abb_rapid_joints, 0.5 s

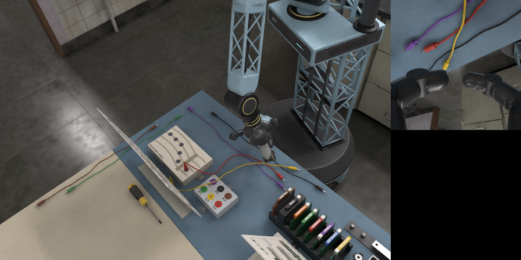R joints -33 43 8 113 24 36 130, 432 424 98, -33 15 -93, -36 -93 -3, 17, tips 0 -21 158, 30 125 157, 0 19 160, -30 124 158. Torso joints 581. Base. Camera 817 1086 1157, -12 -63 -77, -93 34 -13
MoveAbsJ [-32.9,43.1,8.1,112.9,23.6,36.2,129.7], vmax, fine, tool0;
g_MoveTo 16.8;
Set_thumb [0.0,-21.3,157.9];
Set_index [30.3,124.9,156.8];
Set_middle [0.0,18.8,160.2];
Set_ring [-30.3,123.7,157.9];
Set_torso [580.8];
Set_base [0.0,0.0,0.0];

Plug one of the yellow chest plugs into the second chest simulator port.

MoveAbsJ [-32.2,52.5,12.2,108.8,31.5,40.4,136.6], vmax, fine, tool0;
g_MoveTo 17.1;
Set_thumb [0.0,-21.1,158.4];
Set_index [30.3,124.8,156.9];
Set_middle [0.0,18.2,160.4];
Set_ring [-30.3,125.2,157.2];
